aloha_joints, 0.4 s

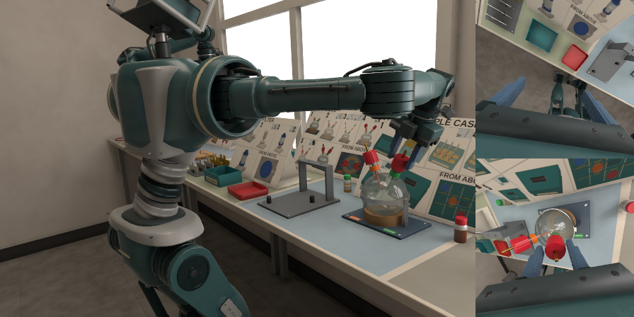R joints 91 77 -93 88 -67 79 -164, 450 -405 191, 7 41 -91, -12 -90 -41, 45. L joints 134 59 -104 114 120 -103 59, 359 258 379, 0 0 -100, 7 -100 0, 110. Torso joints 418. Base. Camera -470 -842 448, 63 74 -23, 75 -66 -9
[2.337, 1.037, -1.818, 1.989, 2.088, -1.799, 1.037, 1.00, 1.586, 1.349, -1.629, 1.540, -1.162, 1.384, -2.862, 0.41, 0.418, 0.000, 0.000, 0.000]

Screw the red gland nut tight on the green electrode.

[2.337, 1.038, -1.819, 1.989, 2.088, -1.799, 1.036, 1.00, 1.586, 1.348, -1.629, 1.541, -1.162, 1.384, -2.862, 0.00, 0.418, 0.000, 0.000, 0.000]
